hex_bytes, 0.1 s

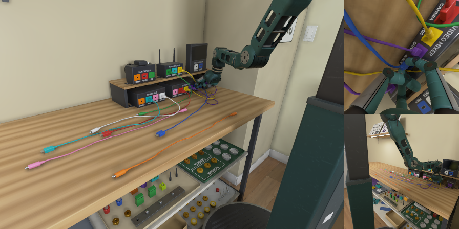R 176 335 1128, -49 69 53, -47 -72 50, 27, tips 0 30 107, 16 9 152, -15 9 151. Base. Camera 370, 0 42 91, 100 -1 0

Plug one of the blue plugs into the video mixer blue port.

801807806800800800EAA800800800800800800800800800800800800
